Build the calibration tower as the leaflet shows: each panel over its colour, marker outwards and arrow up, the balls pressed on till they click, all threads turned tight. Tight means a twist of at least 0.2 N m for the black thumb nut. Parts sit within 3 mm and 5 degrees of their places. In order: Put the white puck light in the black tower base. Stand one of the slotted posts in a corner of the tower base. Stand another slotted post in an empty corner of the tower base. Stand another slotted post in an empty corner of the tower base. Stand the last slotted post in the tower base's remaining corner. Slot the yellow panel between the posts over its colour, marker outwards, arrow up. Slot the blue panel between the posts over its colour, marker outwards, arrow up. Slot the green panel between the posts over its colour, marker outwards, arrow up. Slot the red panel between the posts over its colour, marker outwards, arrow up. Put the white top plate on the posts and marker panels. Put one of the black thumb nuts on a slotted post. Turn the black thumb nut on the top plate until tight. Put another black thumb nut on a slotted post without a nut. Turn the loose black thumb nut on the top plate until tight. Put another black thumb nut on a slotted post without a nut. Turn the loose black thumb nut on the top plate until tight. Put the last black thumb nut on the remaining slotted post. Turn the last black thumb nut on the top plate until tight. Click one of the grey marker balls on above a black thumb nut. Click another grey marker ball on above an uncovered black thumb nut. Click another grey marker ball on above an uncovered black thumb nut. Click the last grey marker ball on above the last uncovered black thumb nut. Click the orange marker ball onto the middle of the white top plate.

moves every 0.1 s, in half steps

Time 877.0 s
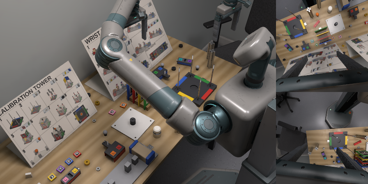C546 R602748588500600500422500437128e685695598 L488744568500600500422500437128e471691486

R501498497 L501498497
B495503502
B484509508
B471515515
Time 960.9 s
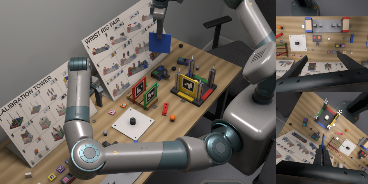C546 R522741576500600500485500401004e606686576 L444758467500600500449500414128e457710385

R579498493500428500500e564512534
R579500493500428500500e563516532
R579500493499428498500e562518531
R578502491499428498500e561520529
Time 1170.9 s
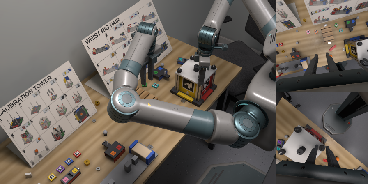C546 R570782540500600500496500400034e616686606 L504758517500600500571500570034e483708436

R502498499500354500500
R502500499501354502500
R502500499501356502500e489548520
R503500501501356502500
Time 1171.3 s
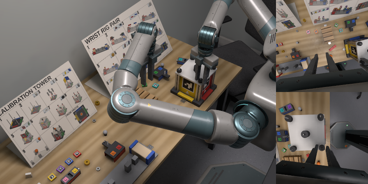C546 R570782540500600500573500431034e614694610 L504758517500600500571500570034e483708437

R503498501502356499500
R502498499502356499500e489544515
R502500499500356500500
R502500499500356500500e493540514
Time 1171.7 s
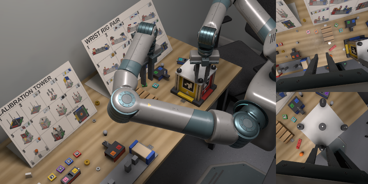C546 R570782541500600500600500498034e612701612 L504758517500600500571500570034e483708437

R502500499500356500500
R502498499501354502500
R502498499501354502500e491542510
R502498499500356500500
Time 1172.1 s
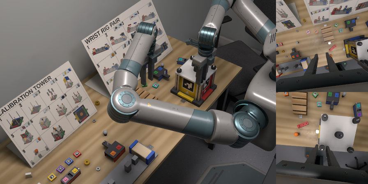C546 R570782541500600500560500580034e611708614 L504758517500600500571500570034e483707437

R502500499500356500500
R502500499500356500500e492542507
R502500499500356500500
R502498499500370500479
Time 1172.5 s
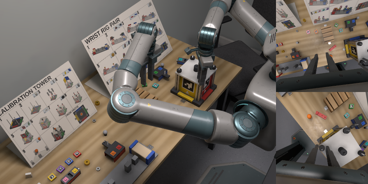C546 R570782541500600500480500598034e609714615 L504758517500600500571500570034e483708436

R502498499500450500500
R502500499500542500500e504488500
R504500499500610500500
R504500499500640500500
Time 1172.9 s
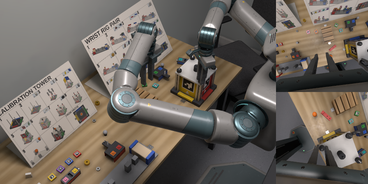C546 R570782541500600500480500598025e609714615 L504758517500600500571500570034e483707437

R504500499500648500500e511464496
R504500499500650500500
R504500499500650500500
R504498499500650500500e510460492
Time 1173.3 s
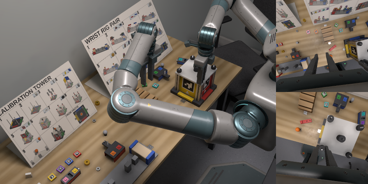C546 R570782541500600500562500579025e611708614 L504758517500600500571500570034e483708437

R504498499500650500500
R504498499500650500500
R504498499500650500500e510458487
R504498499500650500500
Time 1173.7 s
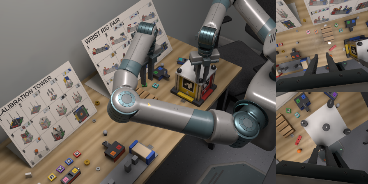C546 R570782541500600500600500503025e612701612 L504758517500600500571500570034e483707437

R501498497500650500500e510454483
R501498497500650500500
R501498497500650500500
R501498497500650500500e509454479
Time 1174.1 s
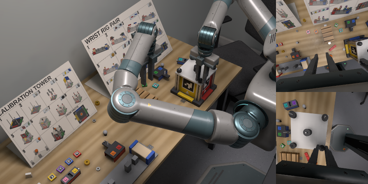C546 R570782541500600500574500433025e614693609 L504758517500600500571500570034e484708437

R501498497500652500500
R501498497500650500500
R502498499500650500500e509450473
R502498499500650500500
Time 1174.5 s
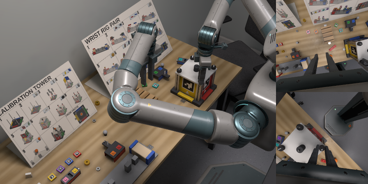C546 R570782541500600500496500400025e616685605 L504758517500600500571500570034e484708437

R502498499500650500500
R502498499500650500500e508446462
R502498499500650500500
R502498499500644500500
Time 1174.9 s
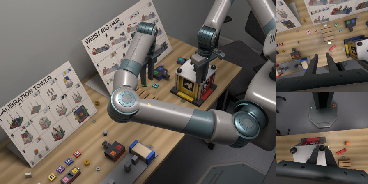C546 R570782541500600500421500439025e617675599 L504758517500600500571500570034e483708437

R502498499500604500500
hold
hold
hold
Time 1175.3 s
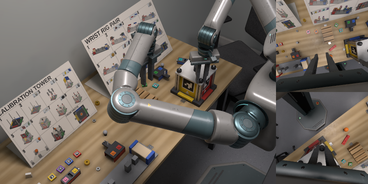C546 R570782540500600500400500490024e618670595 L504758517500600500571500570034e483708437

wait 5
R503498501
hold
hold
R503498501500458500511e496516512
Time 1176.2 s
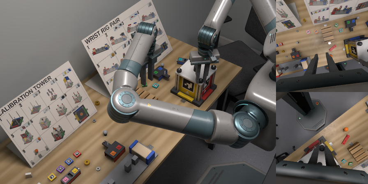C546 R570782540500600499400500491023e618670595 L504758517500600500571500570034e483707437

R503500501501414502500
R503500501501380502500
R503498501501370502500
R503500501500366500500e489554537
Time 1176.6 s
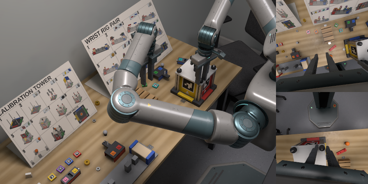C546 R570782541500600500421500438034e617677601 L504758517500600500571500570034e483708437

R502500499500380500479
R502500499500452500500
R502498499500536500500
R502498499500598500500e505464474
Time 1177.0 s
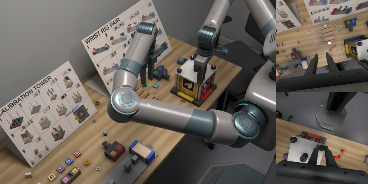C546 R570782541500600499449500414025e616681603 L504758517500600500571500570034e483707437

R502498499500618500500
R502498499500590500500
hold
hold
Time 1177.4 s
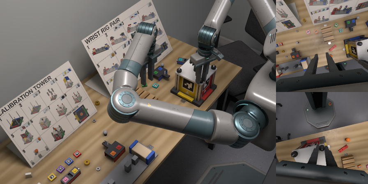C546 R570782541500600499412500452025e618675599 L504758517500600500571500570034e483708437

hold
hold
hold
R502498499500546500500
R502498499500582500500
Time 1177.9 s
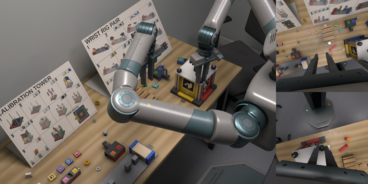C546 R570782541500600499411500454025e618674599 L504758517500600500571500570034e483708437

R502498499500580500500e501468471
hold
hold
hold
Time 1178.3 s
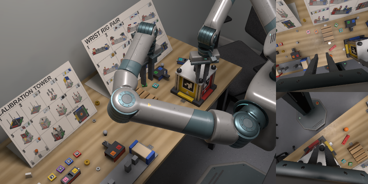C546 R570782541500600500400500491024e618670595 L504758517500600500571500570034e483707437

hold
hold
R502498499501452502510
R502498499501402502500
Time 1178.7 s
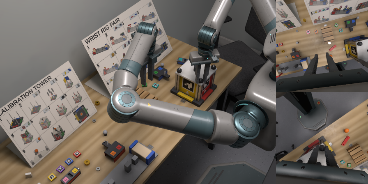C546 R570782540500600499402500478034e618671596 L504758517500600500571500570034e483707437

R502498499500366500500e492558544
R503500501500354500500
R503500501500350500500
R503498501501348502500e488560535
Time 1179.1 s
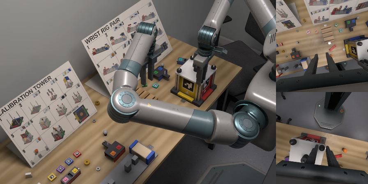C546 R570782541500600499452499412034e617680603 L504758517500600500571500570034e483708437

R504498499503348501500
R502498499503348501500e487550527
R504500499500350500500
R502500499500350500500e488552524
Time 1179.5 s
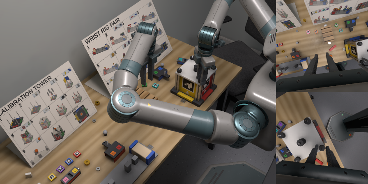C546 R570782540500600500537500407034e615689608 L504758517500600500571500570034e483708437

R503500501500350500500
R502500499500348500500
R502500499502348499500e488548518
R502498499501348502500
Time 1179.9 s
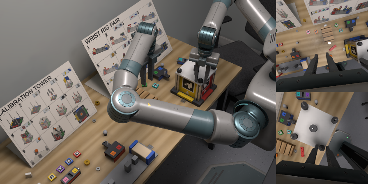C546 R570782541500600500595500470034e613698611 L504758517500600500571500570034e483707436

R502498499501350502500e493542514
R502498499500364500479
R502500499500442500500
R502500499500530500500
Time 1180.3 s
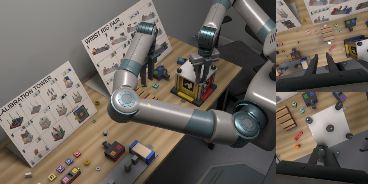C546 R570782541500600500596500530025e612704613 L504758517500600500571500570034e483708436

R502500499500596500500e505474491
R502500499500624500500
R502498499500632500500
R502498499500636500500e509460486
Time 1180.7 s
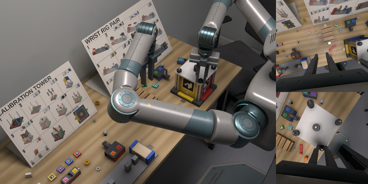C546 R570782541500600500593500463024e613699612 L504758517500600500571500570034e483708437

R503498501500638500500
R503498501500638500500
R502498499500638500500e508458482
R502498499500638500500
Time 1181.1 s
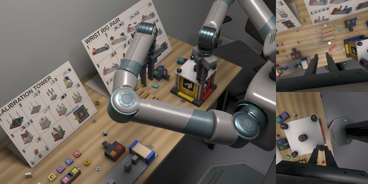C546 R570782541500600500548500412025e614692609 L504758517500600500571500570034e484708437

R502498499500636500500e508454477
R502498499500636500500
R502498499500638500500
R504498499500638500500e510452472
